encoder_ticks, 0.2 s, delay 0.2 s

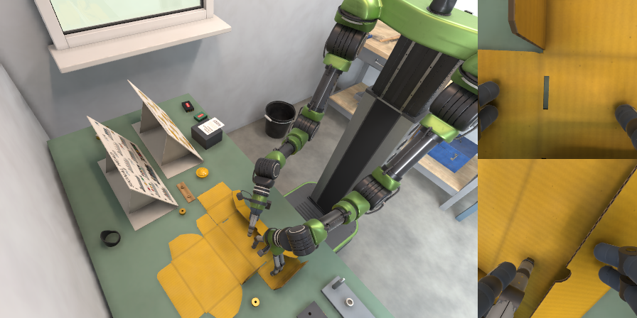R joints -19 15 87 23 -49 153, 632 19 863, 25 19 -95, -74 -60 -31, 70, tips 0 -45 146, 12 39 145, -12 44 147. L joints -2 25 71 38 -83 89, 659 140 820, 22 3 -97, 4 -100 -3, 102, tips 0 60 145, 12 -58 146, -12 -60 147. Torso joints 620. Base. Camera 1018 339 1829, -42 -49 -76, -81 58 8
1833,2223,3041,2306,1494,3792,70,0,-45,146,12,39,145,-12,44,147,2025,2330,2856,2478,1107,3060,102,0,60,145,12,-58,146,-12,-60,147,620,0,0,2048

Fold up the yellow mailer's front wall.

1838,2217,3045,2336,1506,3766,78,0,-46,146,12,54,150,-12,43,147,2024,2329,2862,2472,1108,3060,99,0,57,146,12,-58,146,-12,-60,148,619,1,0,2048
